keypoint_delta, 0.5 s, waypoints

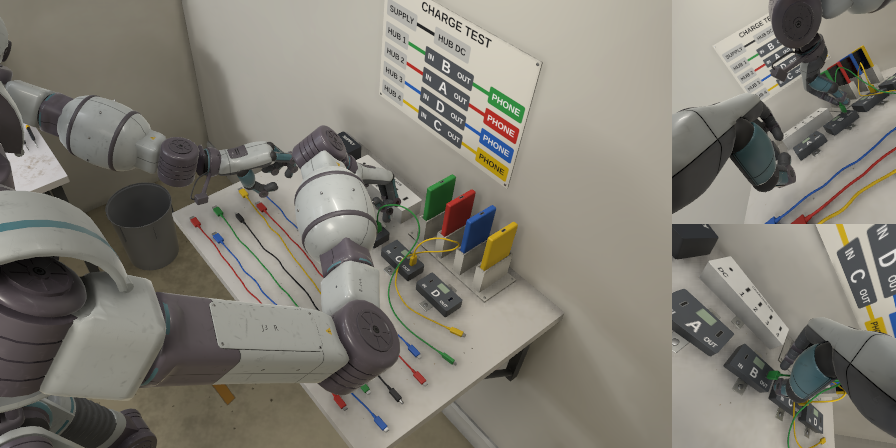R 96 1010 967, 22 93 -30, 81 0 59, 9, tips 21 37 153, 23 79 155, 9 54 93. L -127 983 1065, 54 82 21, -76 58 -30, 13, tips 25 -34 134, 26 -82 135, 9 -55 93. Base. Camera 1882, 0 73 69, 100 0 0

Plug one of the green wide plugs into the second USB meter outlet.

R500501499507499506493499495t501509499i503492498m500500500 L500500499496503500503498502t500500500i500500500m500500500 B500500500
